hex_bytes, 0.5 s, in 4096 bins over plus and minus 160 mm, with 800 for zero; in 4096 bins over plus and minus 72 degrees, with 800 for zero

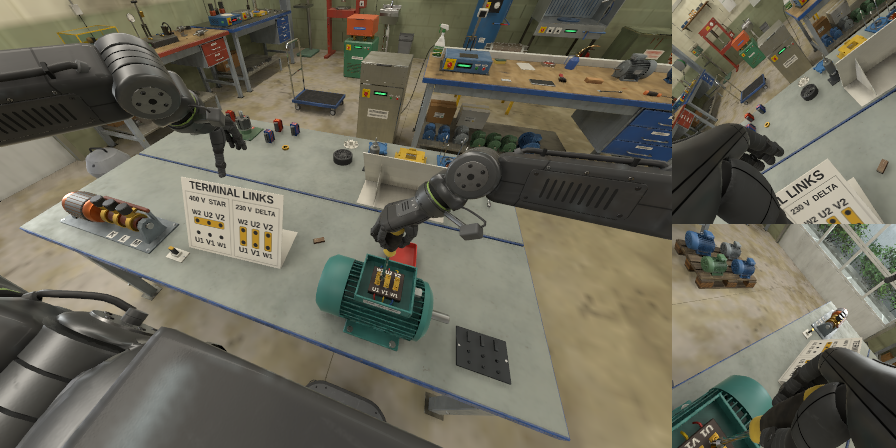R 119 387 270, 7 100 1, -99 7 9, 21, tips 13 22 105, 17 53 105, 3 59 105, -10 51 102, -23 53 91. L -220 274 412, 0 100 0, -12 0 -99, 81, tips 13 10 103, 18 -89 104, 3 -90 105, -11 -90 102, -24 -88 86. Base. Camera 801, 0 77 64, 100 0 0

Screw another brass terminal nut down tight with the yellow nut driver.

7F87FF7F37F77E164FEBF8008008008008008008008008008008008008008008007F2803801800800800000800800800800800800800800800800800800800800800800800800
